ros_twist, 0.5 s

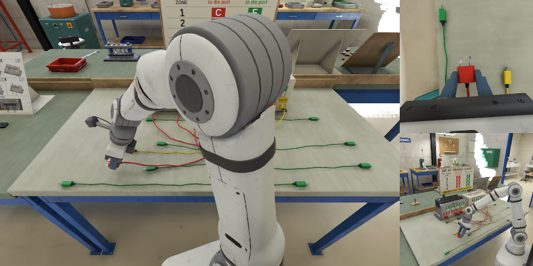R 460 281 61, 12 40 -91, 96 -30 0, 33. Base. Camera 2 125 550, 70 -22 -68, -30 -95 0

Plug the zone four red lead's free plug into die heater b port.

twist: {linear: {x: 0.100, y: -0.086, z: 0.021}, angular: {x: 0.00, y: 0.00, z: -0.65}}
gripper: {position: 0.001}
cmd_vel: {linear: {x: 0.000, y: 0.000}, angular: {z: 0.000}}
